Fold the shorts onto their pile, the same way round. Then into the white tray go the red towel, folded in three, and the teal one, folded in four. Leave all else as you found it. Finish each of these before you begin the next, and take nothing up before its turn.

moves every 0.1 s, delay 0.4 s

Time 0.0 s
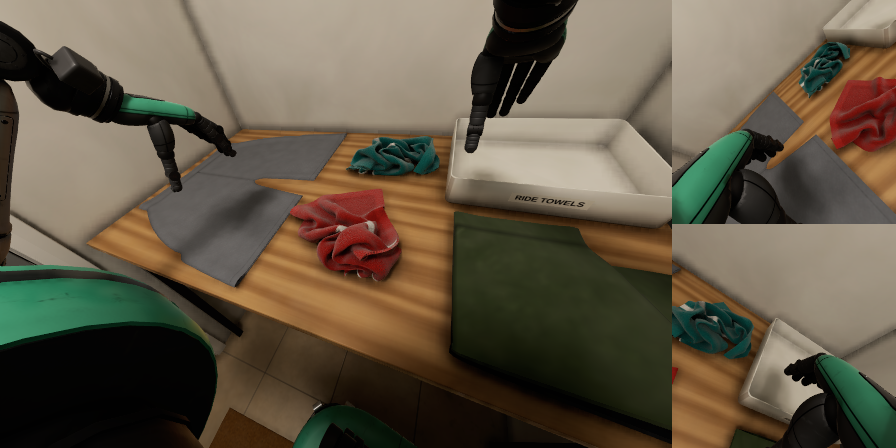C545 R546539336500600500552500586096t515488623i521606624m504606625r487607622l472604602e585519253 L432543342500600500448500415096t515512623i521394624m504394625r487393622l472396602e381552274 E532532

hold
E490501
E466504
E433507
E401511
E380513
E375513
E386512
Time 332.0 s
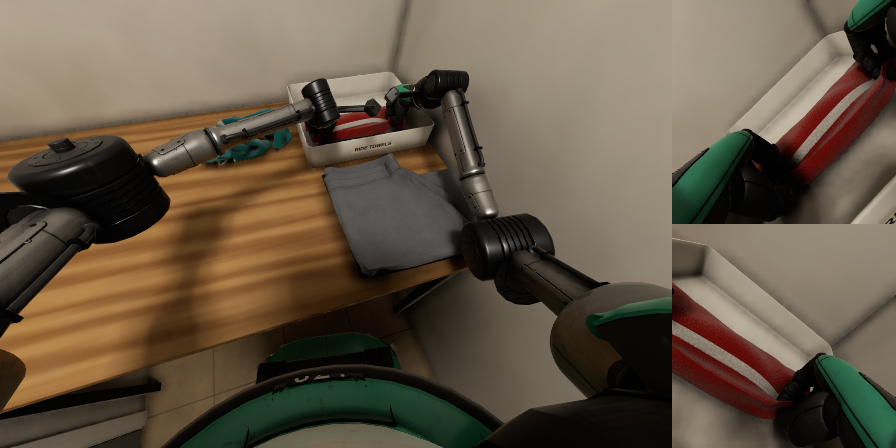C559 R541599402495598519473480594003t512542622i516560625m503562626r488554622l473555609e564576290 L495600386499598520505520402003t517458622i522439626m504442625r487446622l472444609e434548294 E493549

R501491501 L499489501
R501485501 L499483501
R501481500499501500500 L500479501500500499500
R500479500 L501478500
R500478500 L500479499
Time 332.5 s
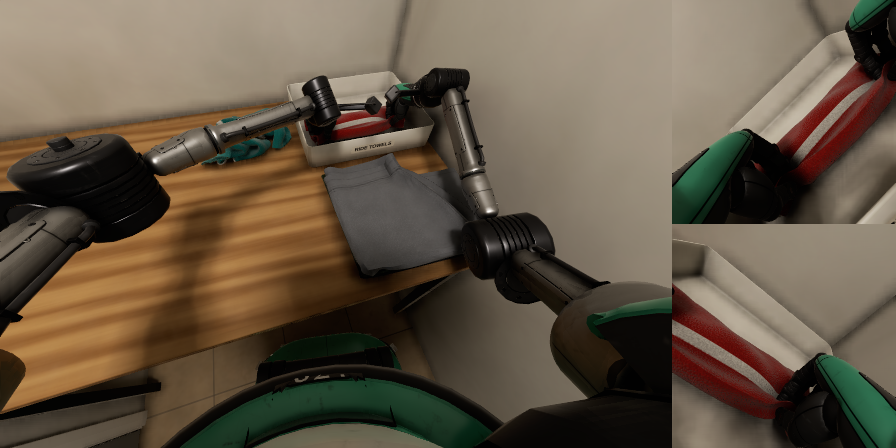C559 R541598402495598519473481594003t512542622i516560625m503562626r487555622l473555609e564576290 L494598385498598519506519402003t518458622i522439626m504442625r487447622l472445609e434547294 E493549

R500478500501500500500 L500478500
R501479499501500501500 L500478499501500500500
R501478498502500501500 L501478498502500500500e496489502
R501478498503500501500 L500478498503500500500
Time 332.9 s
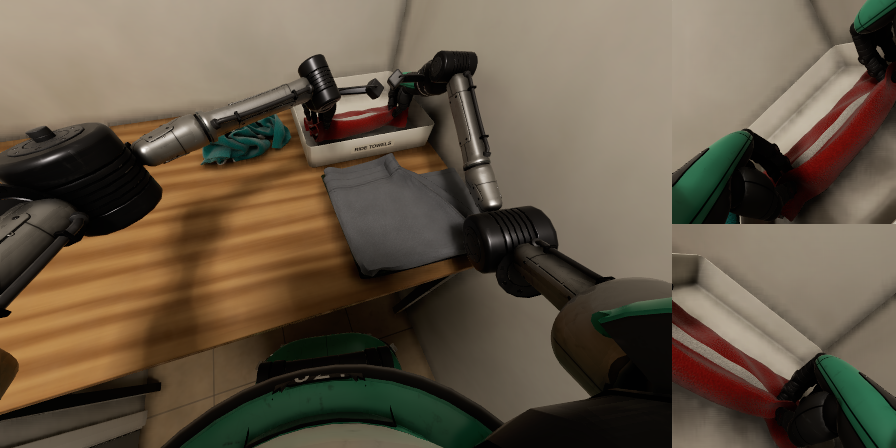C559 R541591402495598518474482595004t512542622i517560625m503562626r487554622l473555609e564574292 L494591386499598519507519402003t518458622i523439626m504442625r487447622l472445609e433545294 E493549

R500479498503500501500 L500478498503500500500
R500478498503500501500 L501478498503500501500
R500478497m501485494 L501478497503500501500i497525489m500512495
R501479496502500501500 L501479497503500500500
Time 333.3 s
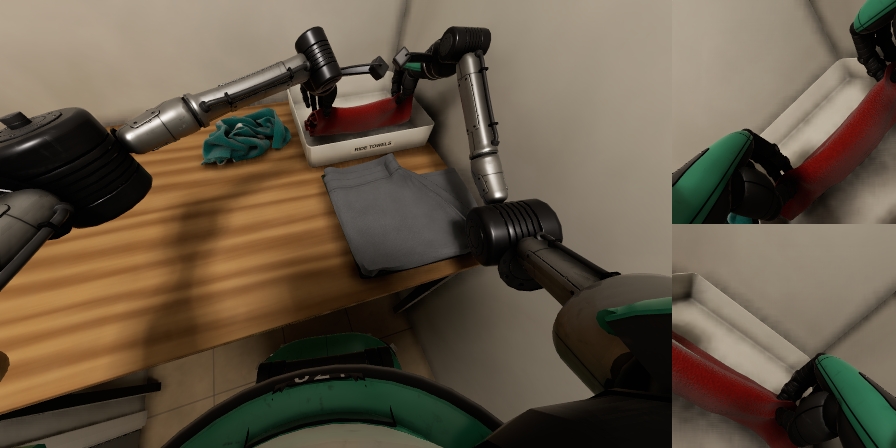C559 R541581402494598520474479594003t512542622i517560625m503562626r487554622l473555609e565572294 L494581385499598520507520402003t518458622i523439626m504442625r487447622l472445609e431541295 E493549

R501479496503500501500 L501479496503500500500t503466480l500501500
R502479495503500501500i503476490 L501479495502500500500
R502479494503500500500 L501479494502500500500e496490500
R502479494503500500500t508533481i502475489 L502479493503500500500e496489500
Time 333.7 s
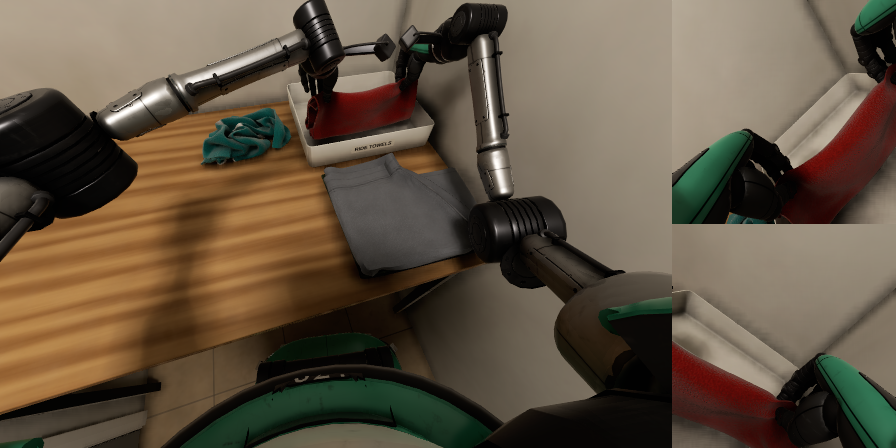C559 R541572401493597523475475594003t512542622i517560626m503562626r487554622l473555609e565570294 L495572385498597525506525403002t518458622i522439626m504442625r487447622l472445609e429537295 E493549

R502481493503500501500l500499500 L502480493503500500500
R502483493r500498500 L502483493503500500500
R502486495501500501500m502485493 L502486495
R501489496502500501500 L501490496501500500500
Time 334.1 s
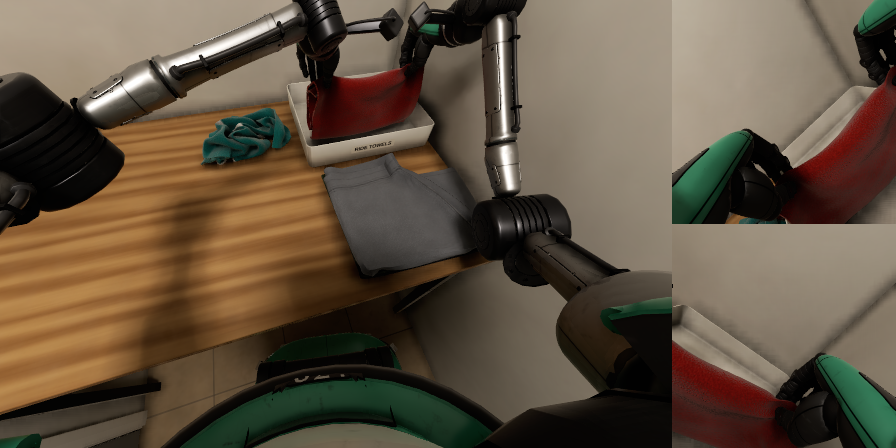C559 R542563399492596528475471592003t513542622i519560626m503561626r487554622l473555609e566570295 L495563383498596529506529404002t517457622i522439626m504442625r487447622l472445609e428534295 E493549

R501494497 L501494497
hold
hold
hold
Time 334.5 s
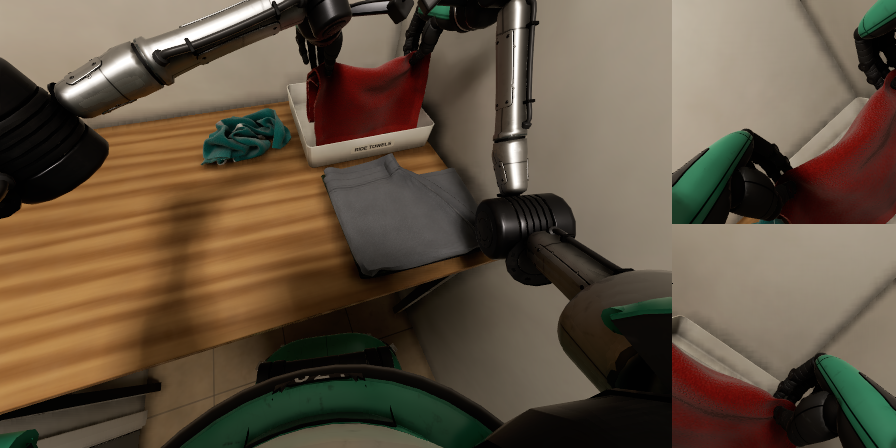C559 R543556397491595531475468591003t515542622i522560626m503561626r487553622l473554609e567569295 L496555381498594533506533406002t517457622i522438626m504442625r487447622l472445609e426531295 E493549

hold
hold
hold
hold
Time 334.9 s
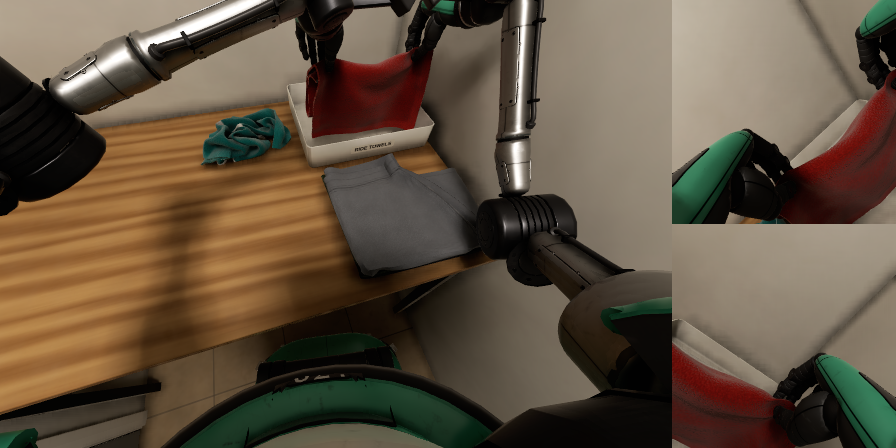C559 R543554396490594532476466591003t515543622i522560626m504561626r487552622l473554609e568569295 L496554380498594533506533406002t517457622i522438626m504442625r487447622l472445609e426531295 E493549

hold
L500500500501500500500
hold
hold
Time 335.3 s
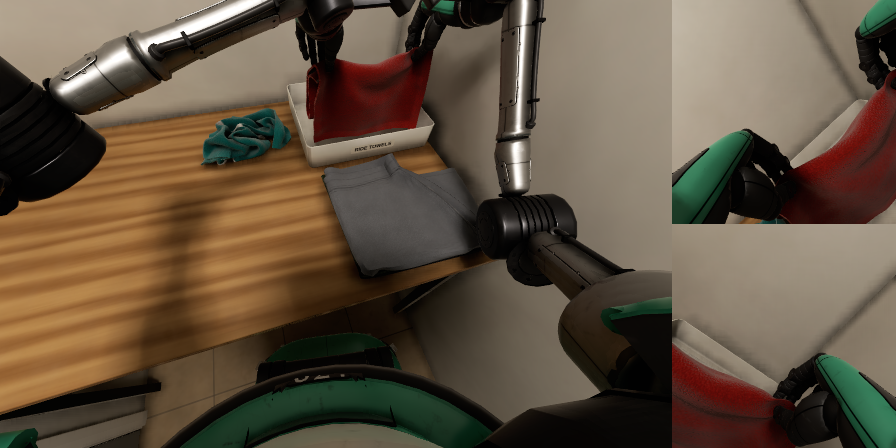C559 R543554396490594532475466591003t515543622i522560626m504561626r487552622l473554609e568569295 L496554380498594533506533406002t517457622i522438626m504442625r487447622l472445609e426531295 E493549

hold
hold
hold
hold
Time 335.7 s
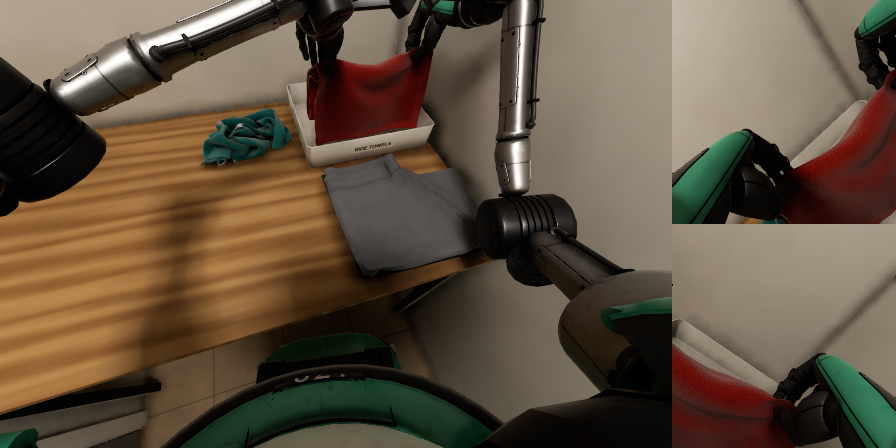C559 R543554396490594532475466591003t515543622i522560626m504561626r487552622l473554609e568569295 L496554380498594534506534406002t517457622i522438626m504442625r487447622l472445609e426531295 E493549

hold
hold
hold
L500499499
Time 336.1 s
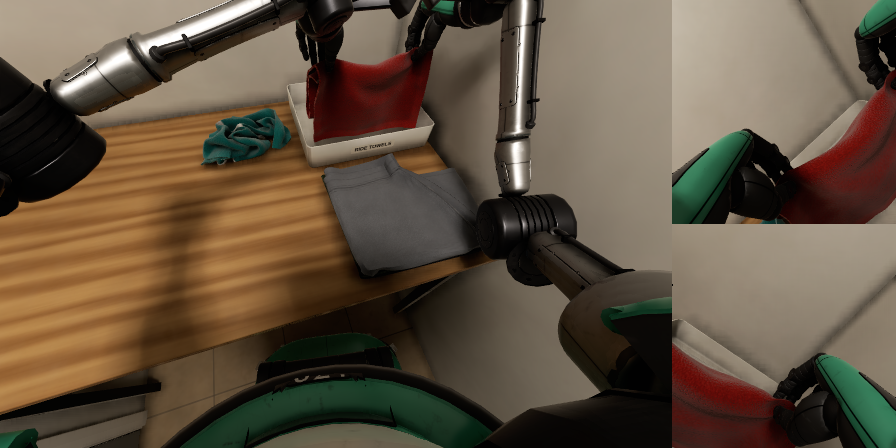C559 R543554396490594532475466591003t515543622i522560626m504561626r487552622l473554609e568569295 L496554380498594534506534406002t517457622i522438626m504442625r487447622l472445609e426531295 E493549

hold
hold
hold
hold
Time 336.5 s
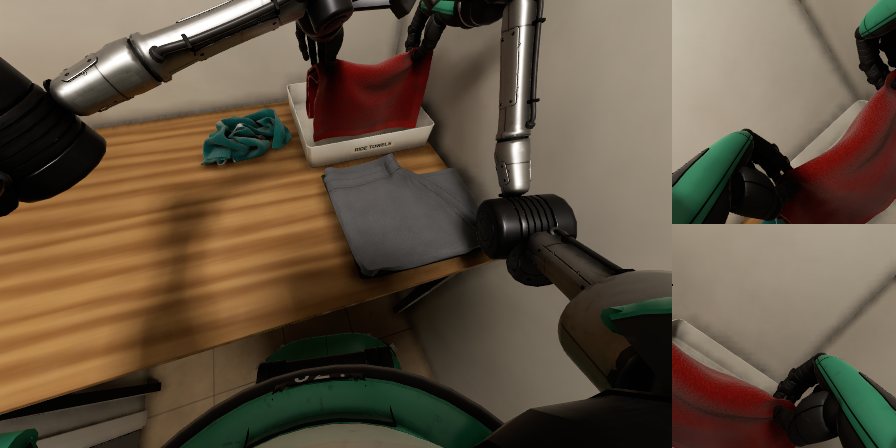C559 R543554396490594532475466591003t515543622i522560626m504561626r487552622l473554609e568569295 L496554380498594534506534406002t517457622i522438626m504442625r487447622l472445609e426531295 E493549

hold
hold
hold
hold
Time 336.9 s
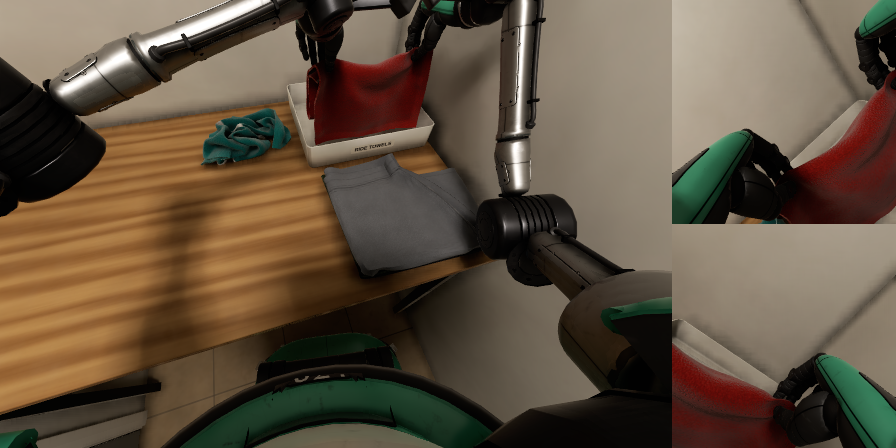C559 R543554396490594532475466591003t515543622i522560626m504561626r487552622l473554609e568569295 L496554380498594534506534406002t517457622i522438626m504442625r487447622l472445609e426531295 E493549

hold
hold
hold
hold
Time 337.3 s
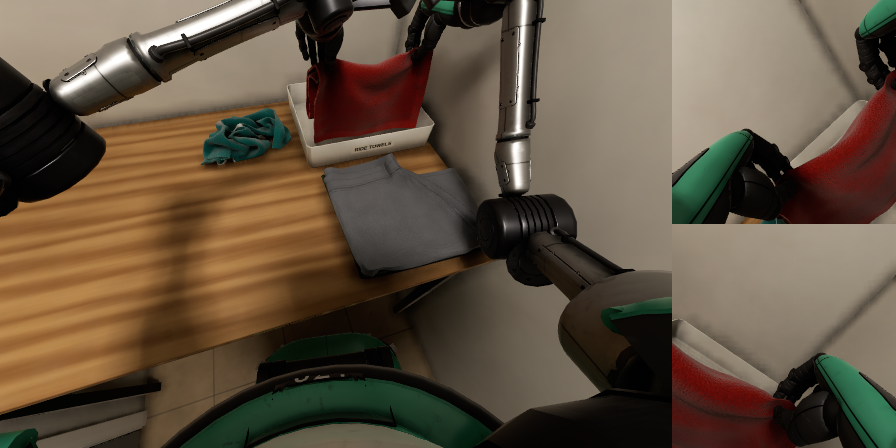C559 R543554396490594532475466591003t515543622i522560626m504561626r487552622l473554609e568569295 L496554380498594534506534406002t517457622i522438626m504442625r487447622l472445609e426531295 E493549

hold
R499499502501500500500 L499499503501500500500
R497499505502500500500 L497499506502500500500
R496500510503500500500 L496500510503500501500
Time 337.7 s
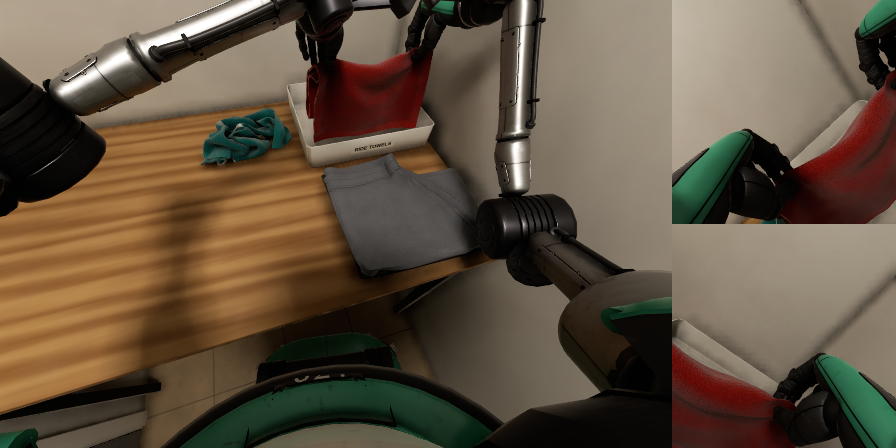C559 R543554396490594532475466591003t515543622i522560626m504561626r487552622l473554609e568569295 L496554380498594534506534406002t517457622i522438626m504442625r487447622l472445609e426531295 E493549

R495500513504500501500 L495500514504500501500
R495499516505499501500 L495500517505500500500
R494499517506499501500 L494500519507500500500
R493500518507500501500 L493501520507500501500
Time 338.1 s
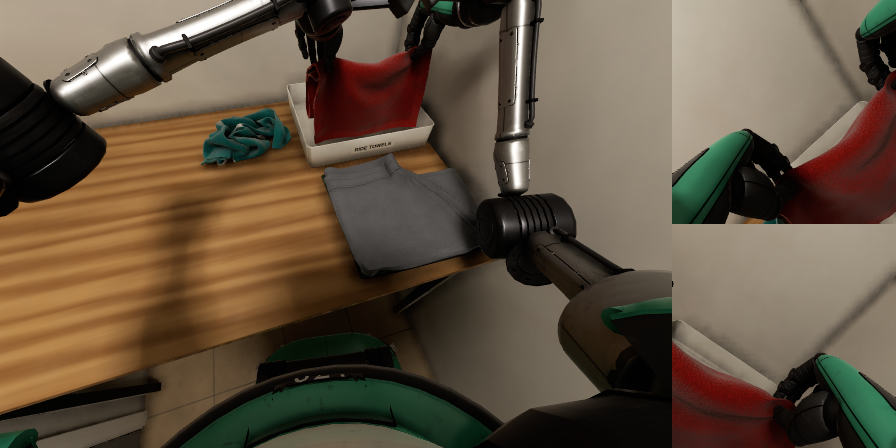C559 R542554398490594533475465590003t515543622i522560626m504561626r487552622l473554609e567569295 L496554381498594535506535407002t517457622i522438626m504442625r487447622l472446609e426531295 E493549

R493501519506500501500 L493500520506500501500
R494500519506500502500 L494500520506500500500e504499501
R494499519506500502500 L494500520507500500500
R494500519506500502500 L493500519507500500500
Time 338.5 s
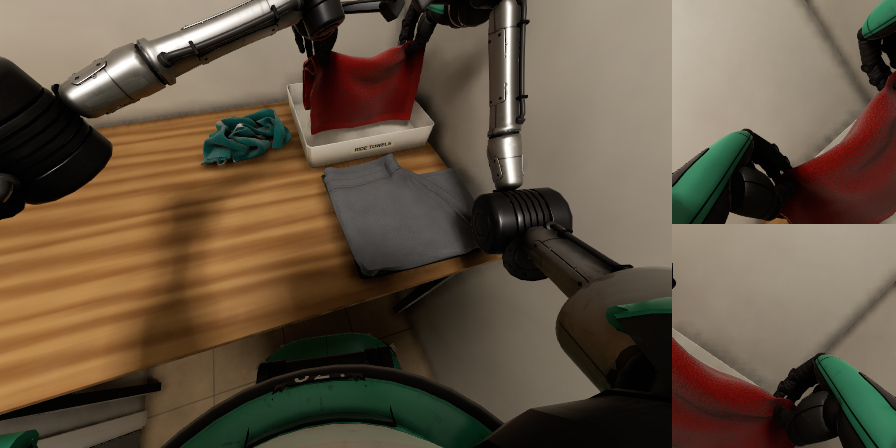C559 R540554405489591540475459588003t515543622i522560626m504561627r487552622l473554609e565568296 L493554389497591542506542409002t517457622i522438626m504442626r487447622l472446609e427532295 E493549

R494500519506500501500 L493501519506500501500r500501499
R494500519506501501500 L493502520506500501500
R494501519506501502500e497492505 L494502520506500500500m501513494
R494502519506500502500e500490505 L494503520506500500500
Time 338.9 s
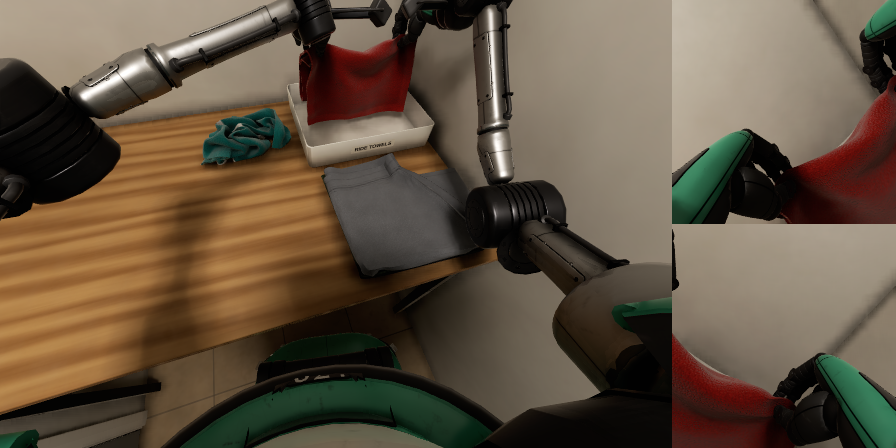C559 R537554413487587547476451584003t515543622i522560626m504562627r487552622l473554609e562565298 L491554398497587550506550414002t517456622i522438626m504441626r487447622l472446609e429532296 E493549

R495503519506500501500e498489506 L494503519506500500500
R495503518506500501500e495489506 L494503517505500500500
R494503515505500501500 L495503515504500500500
R496502511503500501500 L496502511504500500500
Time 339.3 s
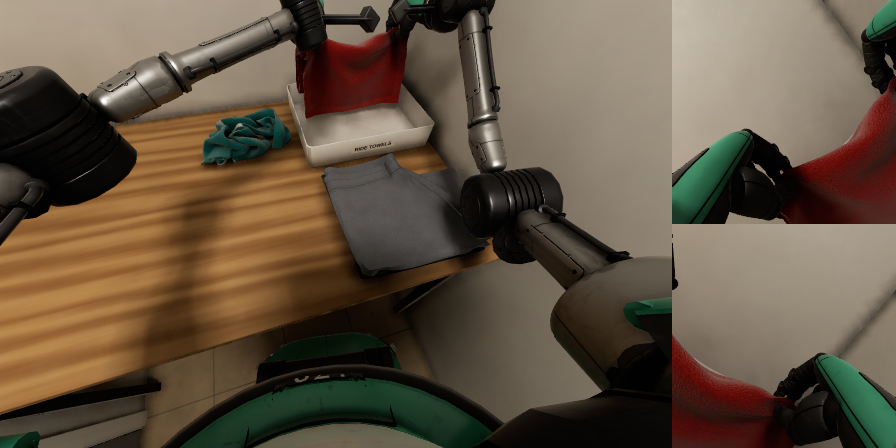C559 R535555422485583554478444580003t515544622i522561626m504562627r487552622l473554609e560562301 L488555407496582557505557418002t517456622i522438626m504441626r487448621l472446609e433534296 E493549

R498501507502500501500 L498501507t503467481
R499500503
L500499501501500500500i497527488
Lr500501500l501501500
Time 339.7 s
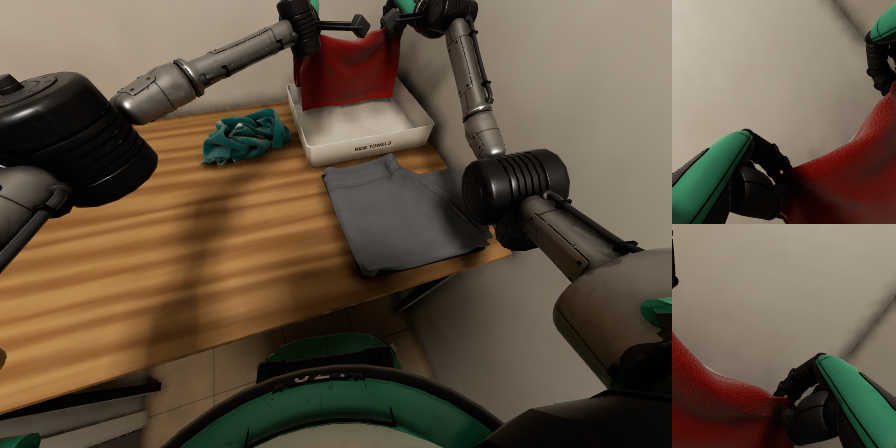C559 R532556430484578560478438575002t515544621i522561626m504562627r487552622l473554609e558557303 L485556415496578562505563422002t517456622i522438627m504441626r487448621l472446609e438535297 E493549

Lt503467480m501514493
hold
Li494526489
hold
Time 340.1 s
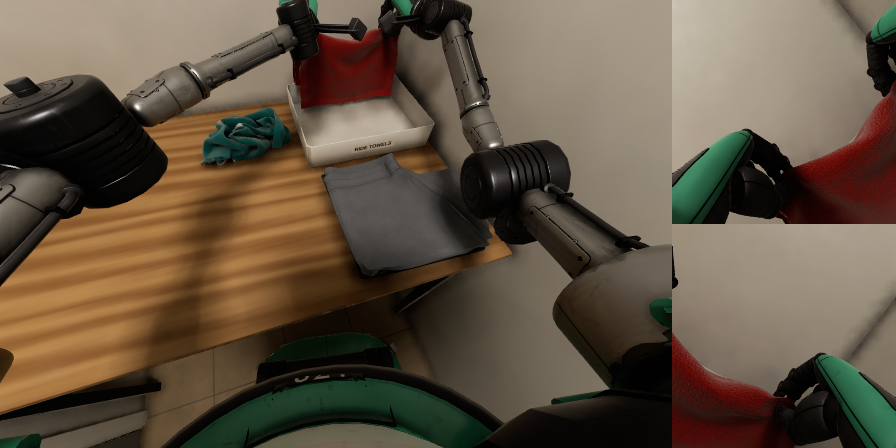C559 R532557432483577562479436574002t515544621i522561626m504562627r487552622l473554609e557555304 L485557417496576564505564424001t518455622i523437627m504441626r487448621l472446609e439535297 E493549

hold
Li499527488
hold
R500499500
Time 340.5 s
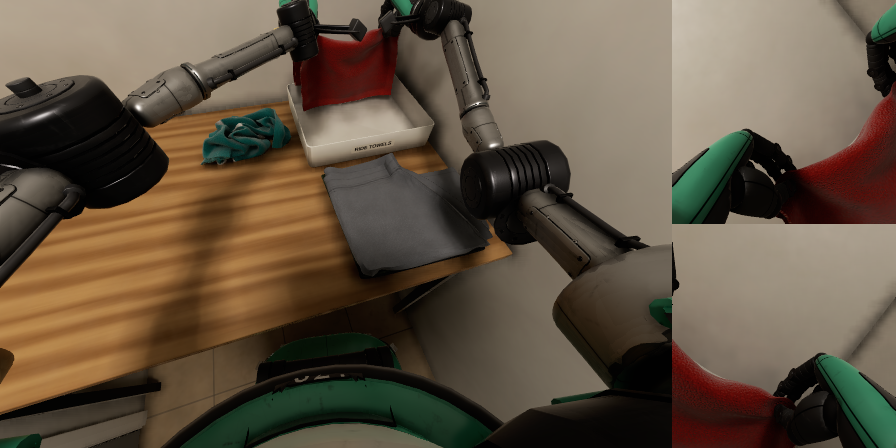C559 R532557432483577562479436574002t515544621i522561626m504562627r487552622l473554609e557555304 L485557417496576565505565424001t517456622i524438627m505441626r487448621l473446609e439535297 E493549

hold
hold
hold
hold
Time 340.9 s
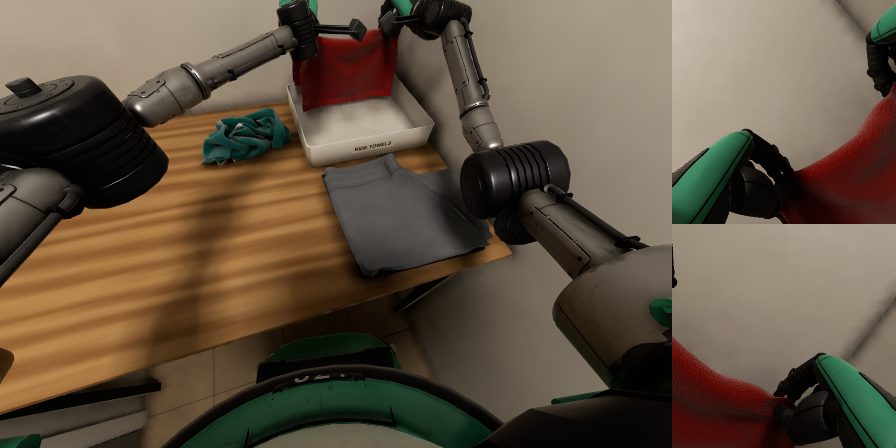C559 R532557432483577562479436574002t515544621i522561626m504562627r487552622l473554609e557555304 L485557417496576565505565424001t516456622i522438627m505441626r487448621l473446609e439535297 E493549

L500499499
hold
hold
hold
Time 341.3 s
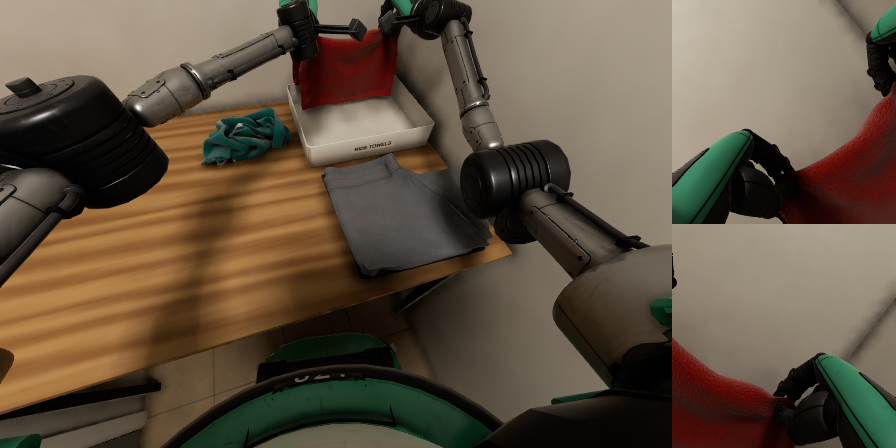C559 R532557432483577561479436574002t515544621i522561626m504562627r487552622l473554609e557555304 L485557417496576565505565424001t517456622i522438627m505441626r487448621l473446609e439535297 E493549

hold
hold
hold
hold
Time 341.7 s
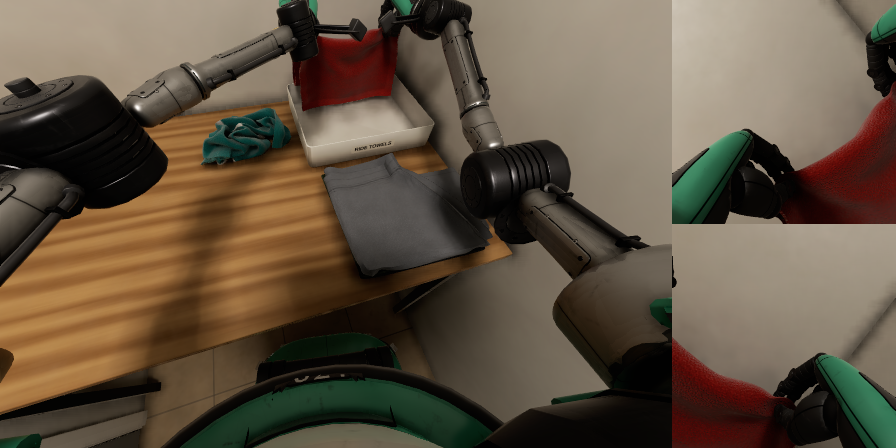C559 R532556432483577562479436574002t515544621i522561626m504562627r487552622l473554609e557555304 L485557417496576565505565424001t517456622i522438627m505441626r487448621l473446609e439535297 E493549

hold
hold
hold
hold
R500502499 L500501500
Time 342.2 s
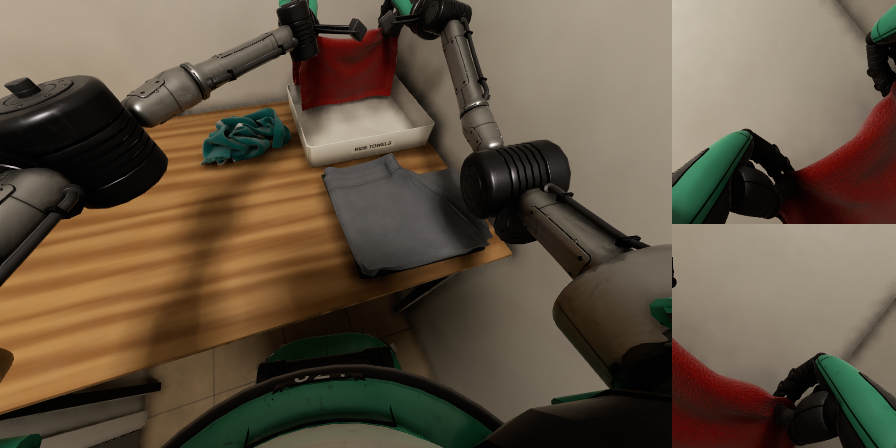C559 R532556432483577561479436574002t515544621i522561626m504562627r487552622l473554609e557555304 L485557417496576565505565424001t517456622i522438627m505441626r487448621l473446609e439535297 E493549

R500504499501500500500 L500503500
R500507499 L500506499
R501509499 L500508498
R501509498500500501500 L501509497
R501508496 L501508495
R502506493 L502506493499500500500
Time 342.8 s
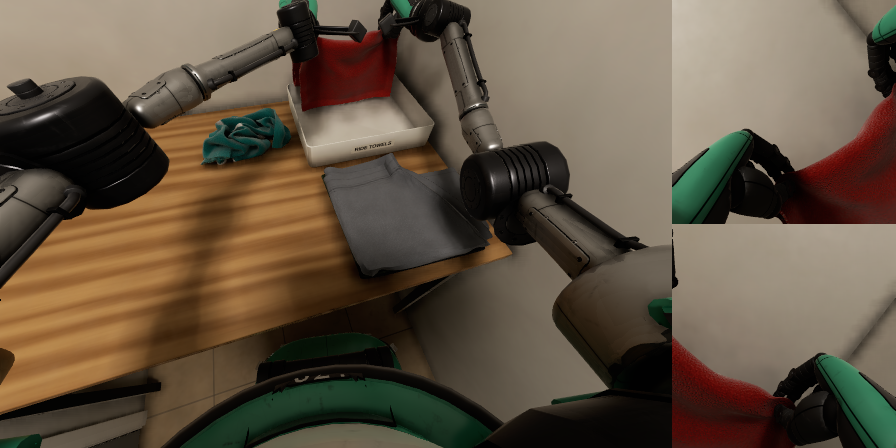C559 R532558432483577562479436574002t515544621i522561626m504562627r487552622l473554609e557555304 L485557417496576565505565424001t517456622i522438627m505441626r487448621l473446609e439536297 E493549

R503504490 L502504490
R504504488499500500500 L503504488
R504504487 L504504487499500500500e491500499
R504503488499500499500 L504504488
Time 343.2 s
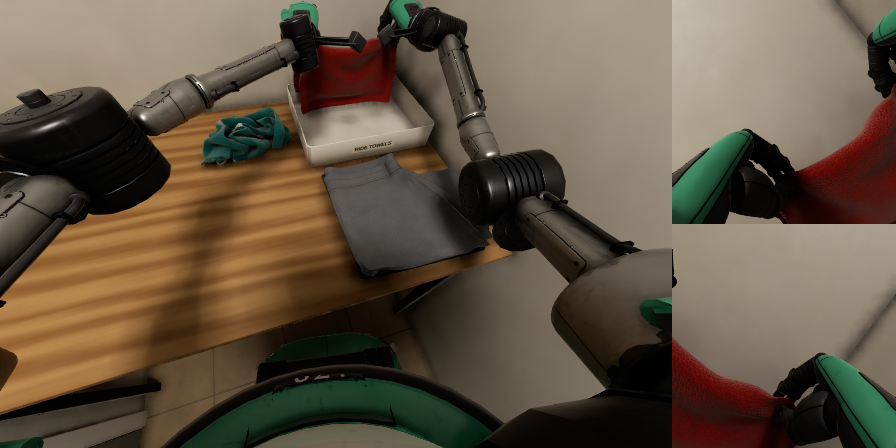C559 R532562431482577562479436574002t515544621i522561626m504562627r487552622l473554609e558558303 L485561416496576565505565424001t517456622i522438627m505441626r487448621l473446609e438538296 E493549

R504503488499500499500 L504502488498500500500
R504504488498500500500 L503504488
R503504488 L503503489498500500500
R503503489499500499500 L504504489
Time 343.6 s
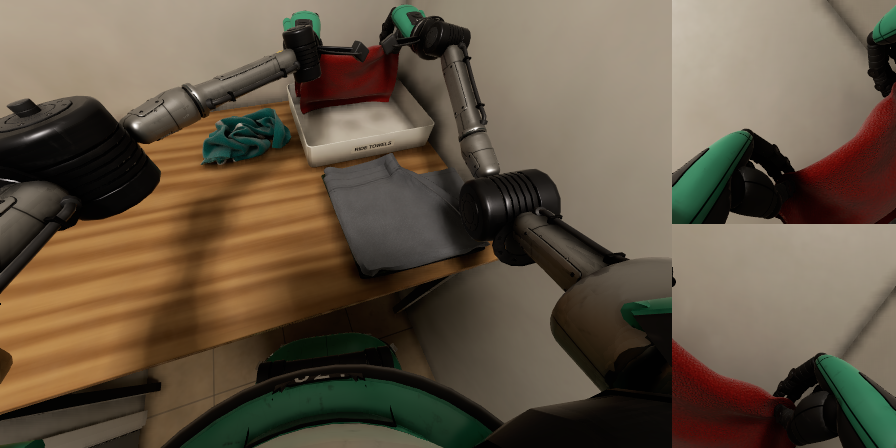C559 R533564427482577561479436574002t515544621i522561626m504562627r487552622l473554609e560564299 L486564412496577564505564423001t517456622i522438627m505441626r487448621l473446609e435539296 E493549

R503504489498500499500 L504504489498500500500
R503505490 L503505490
R503506490499500500500 L503506491498500500500
R502507492499500500500 L502507492
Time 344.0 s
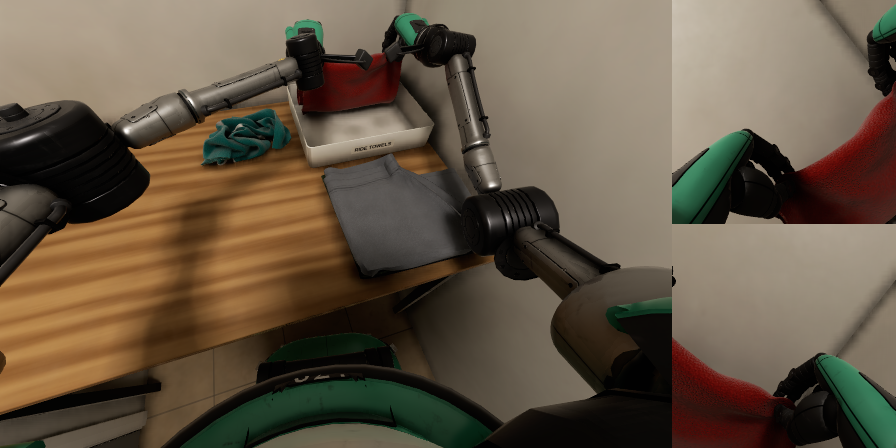C559 R535566422483578560479438576002t515544621i522561626m504562627r487552622l473554609e562569296 L488566407496579562505562422001t517456622i522438627m505441626r487448621l473446609e431540295 E493549

R502506494499500500500 L502506493499500500500
R502505495499500500500 L501505495
R501503497 L501503497
R500502498
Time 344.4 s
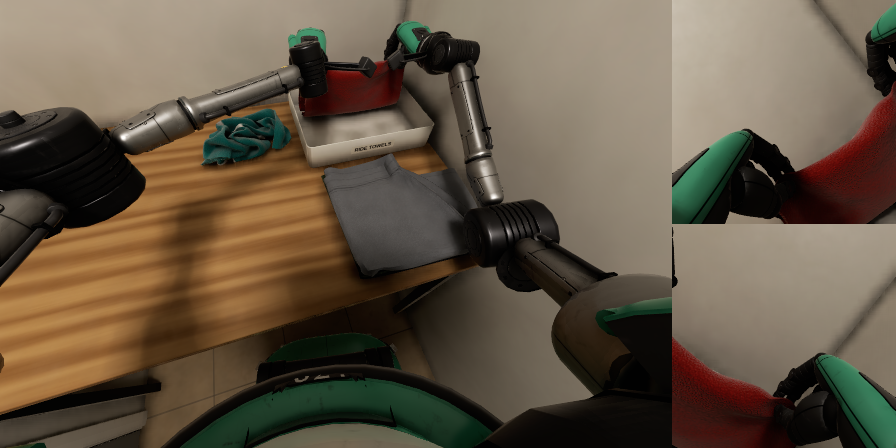C559 R536568417484580558479440577003t515544621i522561626m504562627r487552622l473554609e564573293 L489568402496580560505560420001t517456622i522438627m505441626r487448621l473446609e430541295 E493549

L500500499
hold
R500499500
hold
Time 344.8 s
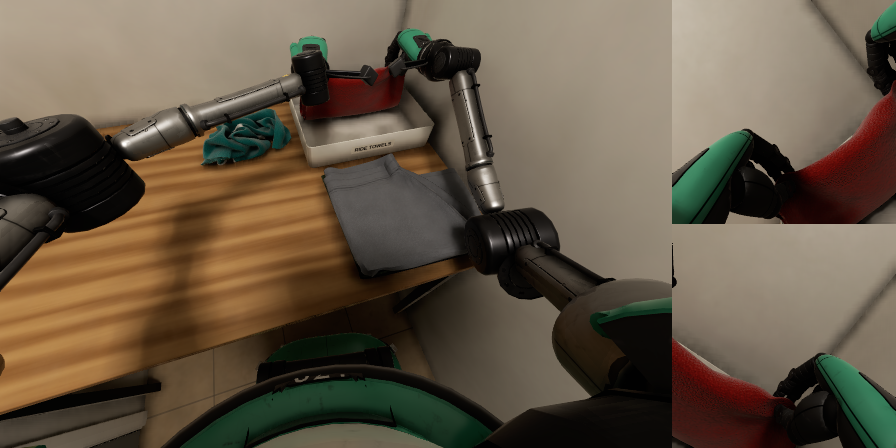C559 R537571415484580557479441578003t515544621i522561626m504562627r487552622l473554609e565574291 L490570400496581559505559420001t517456622i522438627m505441626r487448621l473446609e429543294 E493549

hold
hold
R500499500
R499499503 L499499503
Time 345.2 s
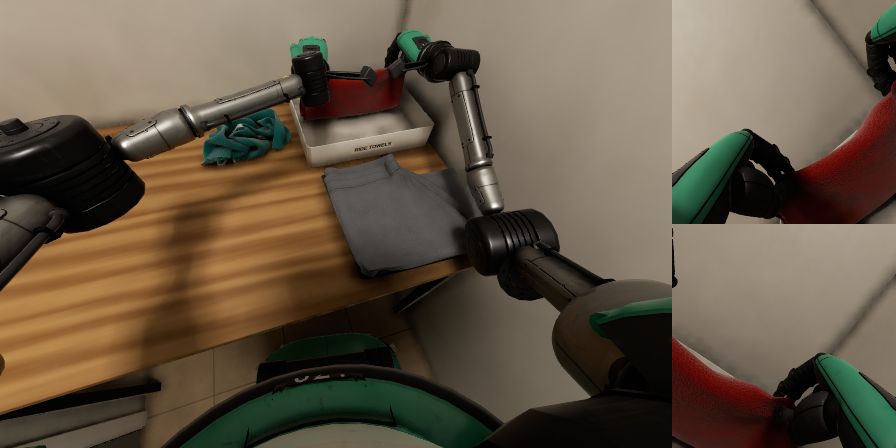C559 R537571415484580557479441578003t515544621i522561626m504562627r487552622l473554609e565575291 L490571400496581559505559420001t517456622i522438627m505441626r487448621l473446609e429543294 E493549

R498498506 L498499506
R498498509 L497499509
R497497510 L496499511501500500500e505496502
R497499509501500500500 L498499510
R497500507 L498501507
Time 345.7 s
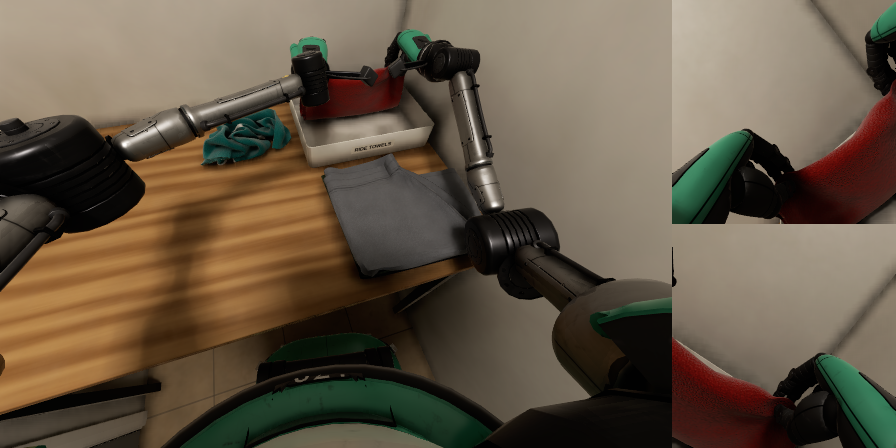C559 R537571416484580557479441578003t515544621i522561626m504562627r487552622l473554609e565574292 L490571400496581559505559420001t517456622i522438627m505441626r487449621l473446609e429543294 E493549

R498507505 L499507504
R499512502 L499513502
R501515499499500499500 L500514499499500499500
R502513496498500499500 L501513497498500499500
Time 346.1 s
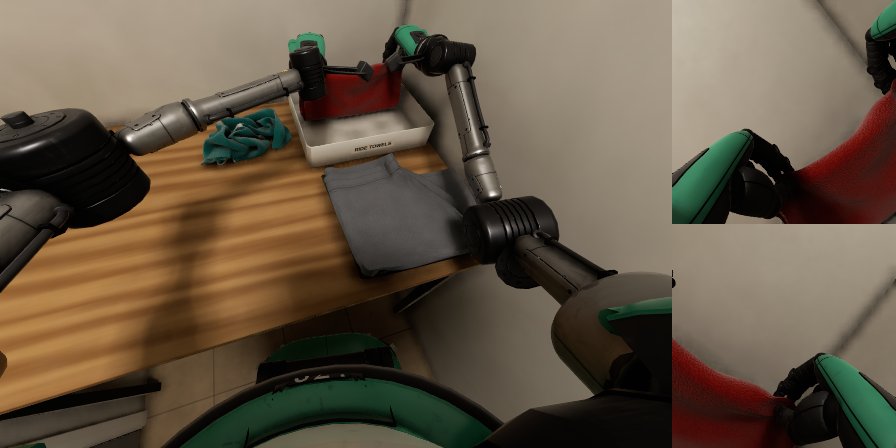C559 R536570420484580557479440577003t515544621i522561626m504562627r487552622l473554609e563571295 L488570405496580560505560420001t517456622i522438627m505441626r487449621l473446609e431541295 E493549

R502511494497500499500 L502512494497500500500
R502511492496500499500 L503512491496500500500
R503511491496500499500 L503511491495500500500
R503511491496500499500 L503510491495500499500
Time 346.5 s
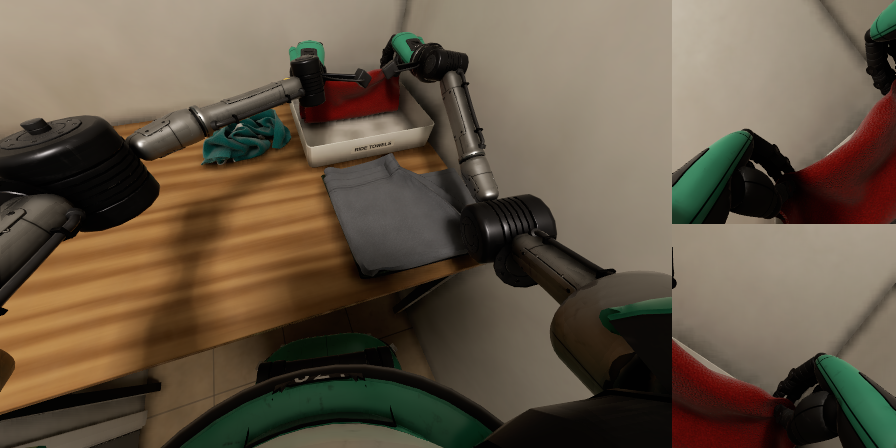C559 R535575421484581557478441578003t515544621i522561626m504562627r487552622l473554609e562571295 L488575406496581559505559420001t517456622i522438627m505441626r487449621l473446609e433544295 E493549

R503511491495500498500 L503510491495500499500
R502510491494500498500 L502510491495500500500e498499500
R502509490494500499500 L502509491494500500500
R503509490494500499500 L503509490494500500500
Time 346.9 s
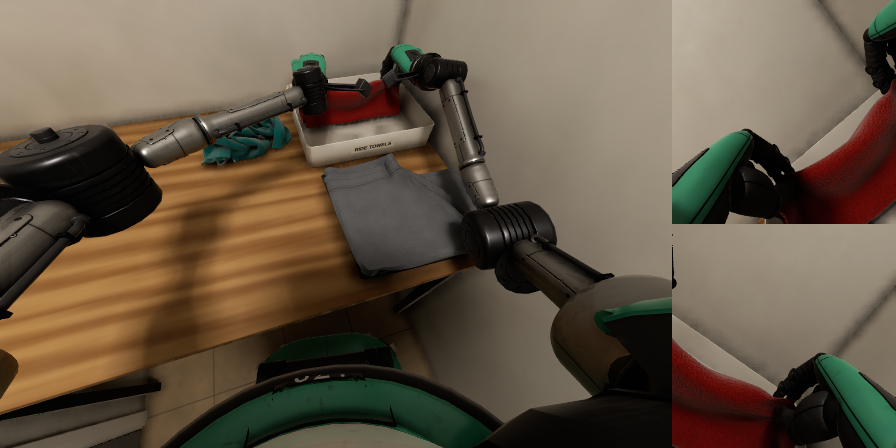C559 R536580418485584553477445580003t515544622i522561626m504562627r487552622l473554609e563573293 L489580403497584555505555416001t517456622i522439627m505441626r487449621l473446609e433545294 E493549

R504509490495500498500 L503509490494500500500
R503509490495500498500 L503509490494500499500
R503508490494500498500 L503509490494500499500
R503508490494500498500t505533481 L503509490494500500500
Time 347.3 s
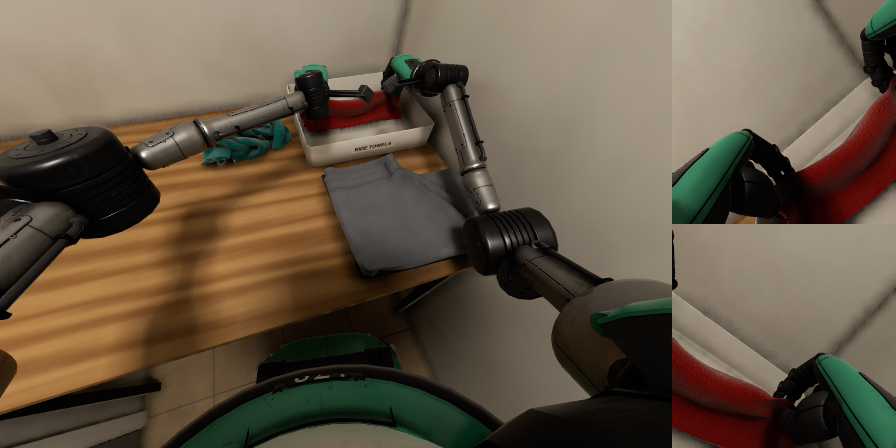C559 R537585414487588546476452585003t515543622i522560626m504562627r487552622l473554609e564575291 L490585399497588548506548413001t517456622i522439627m505441626r487449621l473446609e432546294 E493549

R503509490494500499500 L503508490494500500500
R503509490494500499500 L504508490494500500500
R503507492494500498500m501484493 L503508492494500499500
R502507493494500498500 L503507493494500499500
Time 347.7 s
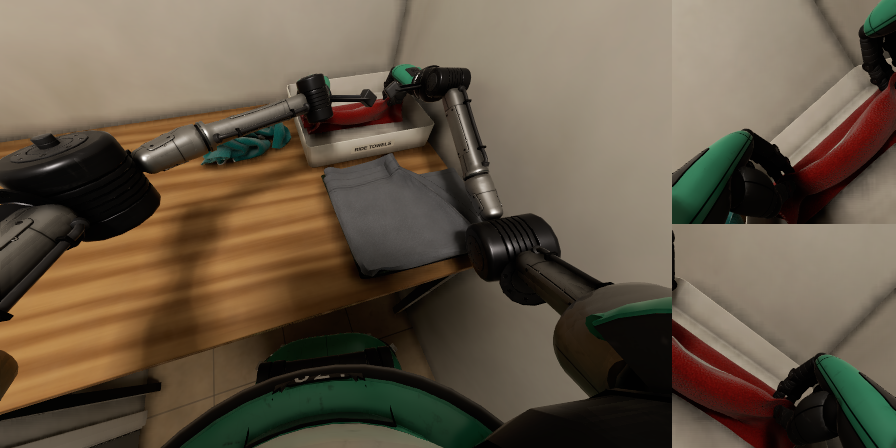C559 R539589409490592539475460588003t515543622i522560626m504561627r487552622l473554609e566576290 L492589394498591540506540409001t517456623i522439627m505441626r487449621l473446609e431547294 E493549

R501505495495500499500i497474489l500499500 L501506495495500500500
R501504496497500499500 L501504496496500500500
Rr500499500
Rt506535480i497474488m501484493
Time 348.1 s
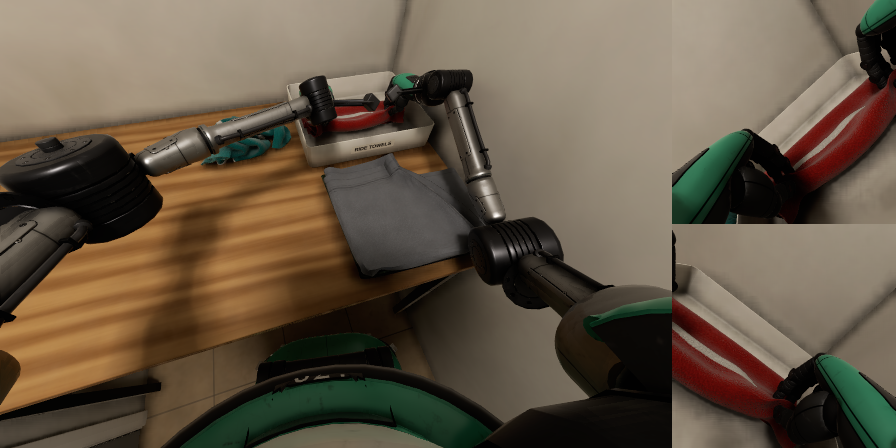C559 R540593405492595531475468591003t515543622i522560626m504561627r487552622l473554609e567577289 L493593390498595532506532406001t517456623i522439626m505441626r487449621l473446609e432548293 E493549

hold
Rr500499499
Rm500483492r500498499l500499500
hold
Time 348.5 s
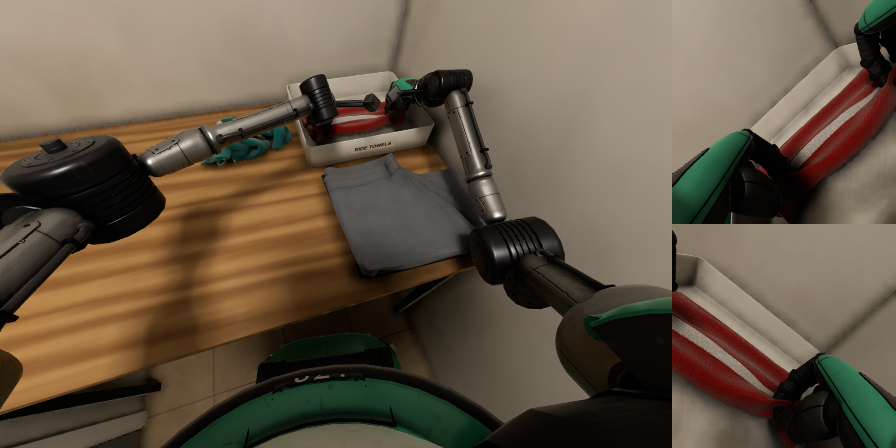C559 R541595403493596526474473593003t515542622i522559626m504561627r487552622l472553609e567577289 L494595388498596527506527404001t517456623i522439626m505441626r487449621l473446609e432548293 E493549

R500499499499500500500 L500500499
R500500498 L501500498499500500500
R501500497498500500500 L501500497498500500500
R501500496497500499500 L501500496497500500500
R501499495497499499500 L501500495497500500500
R501500495497499499500 L501500495
R501500496t503527487i496479492m501486494r500501500l500502500 L501499496498500500500t502474487i498521492m500511496r500499500l500499500
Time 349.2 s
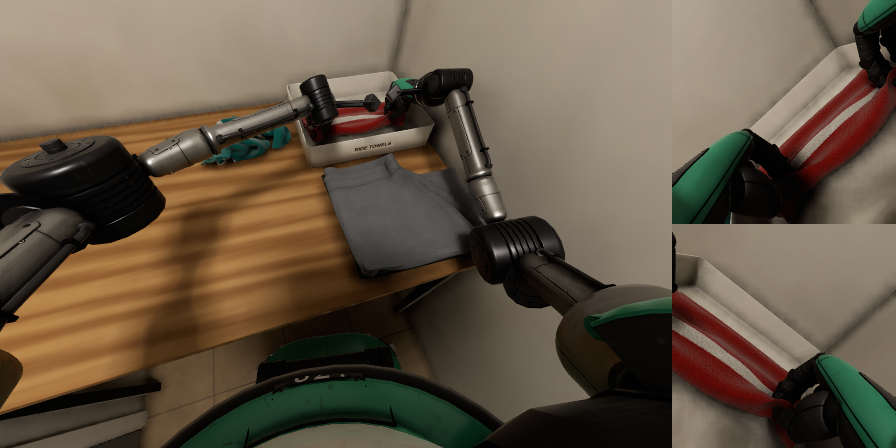C559 R541595403493596526474474593003t516542623i524559626m504561627r487551622l472552609e567577289 L494595388498596526506527404001t517456623i522439626m505441626r487449621l473446609e432548293 E493549

R501499497498500500500t501509497i497490497m500493497r500505500l500506500 L501499497498500499500t500493497i498510496m500504498r500495500l499495500
R501499497498500500500t500494501i498499499m500498498r501509500l500506500 L501499497498500499500t498507501i498502499m499499499r500492500l500494500
R501499498498500499500t500494501m500497498r501506500l500506500 L501500497498500500500t498508501m500500499r500494500l500494500
R500499498t500489501i499504498m500503498r500508500l499509500 L501499498498500500500t498512501i499497499m500495499r500492500l500492500e501495502
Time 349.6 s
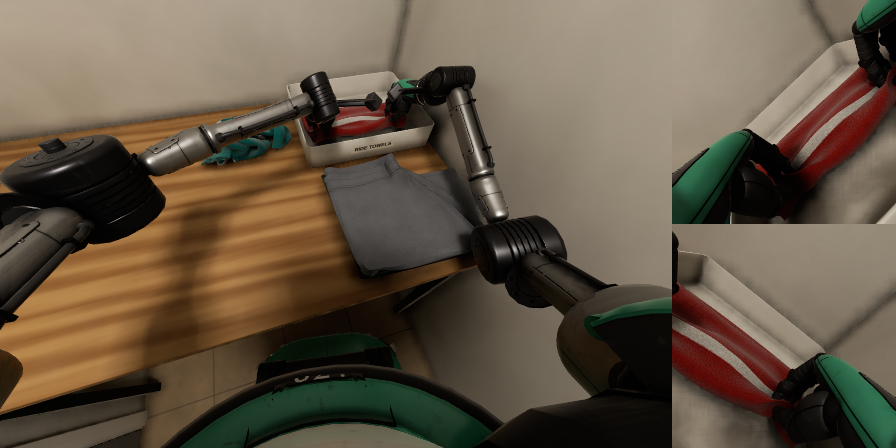C559 R541595401494598521473478594003t516542623i524559626m504561627r487551621l472552609e568576289 L494595386498597523506523403001t517456623i522439626m505442626r487449621l473446609e432548293 E493549

R500499498499500500500t500495501i500501499m500500499r500502500l500504500 L500499498t499508501i499499499m500498500r500497500l500496500
R501499497499500500500t500491500i500506499m500506499r500506500l500507500 L500499498499500500500t500509500i500494500m500494500r500493500l500493500
Rt500498499i500503500m500503500r500503500l501503500 L501499498499500500500t500502500i500497500m500498500r500497500l500497500
R501499498499500499500t500495499i500507500m500508500r500508500l500508500 L501498498499500500500t500505500i500492500m500493500r500492500l500492500
